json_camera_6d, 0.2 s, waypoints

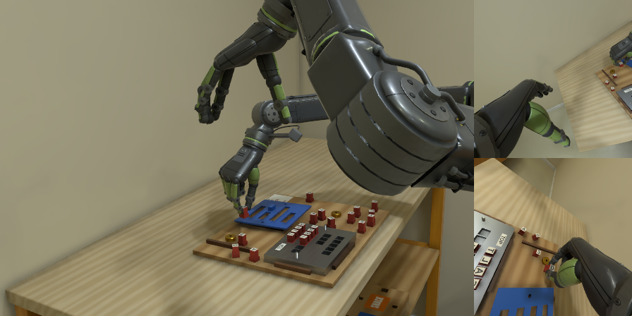R 16 113 1164, 5 94 34, -74 26 -62, 0, tips 15 36 124, 16 58 125, 7 44 66, -10 41 59, -21 40 53. L 16 -65 755, 5 96 27, 91 7 -41, 96, tips 15 12 123, 21 -106 124, 4 -106 125, -13 -107 122, -28 -104 102. Base. Camera 515, -5 -96 -27
{"right": {"position": [0.016, 0.113, 1.164], "rotation": [0.667, 0.217, -0.713, -0.743, 0.263, -0.615], "gripper": 0.000, "thumb": [0.015, 0.036, 0.124], "index": [0.016, 0.058, 0.125], "middle": [0.007, 0.044, 0.066], "ring": [-0.010, 0.041, 0.059], "little": [-0.021, 0.040, 0.053]}, "left": {"position": [0.016, -0.065, 0.755], "rotation": [0.407, -0.271, 0.872, 0.912, 0.065, -0.405], "gripper": 0.096, "thumb": [0.015, 0.012, 0.123], "index": [0.021, -0.106, 0.124], "middle": [0.004, -0.106, 0.125], "ring": [-0.013, -0.107, 0.122], "little": [-0.028, -0.104, 0.102]}, "base": [0.000, 0.000, 0.000]}

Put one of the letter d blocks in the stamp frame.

{"right": {"position": [0.037, 0.118, 1.144], "rotation": [0.874, 0.169, -0.455, -0.485, 0.341, -0.805], "gripper": 0.000, "thumb": [0.016, 0.047, 0.121], "index": [0.017, 0.048, 0.122], "middle": [0.007, 0.044, 0.064], "ring": [-0.010, 0.041, 0.057], "little": [-0.021, 0.041, 0.052]}, "left": {"position": [0.016, -0.064, 0.755], "rotation": [0.407, -0.271, 0.872, 0.912, 0.065, -0.405], "gripper": 0.096, "thumb": [0.015, 0.012, 0.123], "index": [0.021, -0.106, 0.124], "middle": [0.004, -0.106, 0.125], "ring": [-0.013, -0.107, 0.122], "little": [-0.028, -0.104, 0.102]}, "base": [0.000, 0.000, 0.000]}
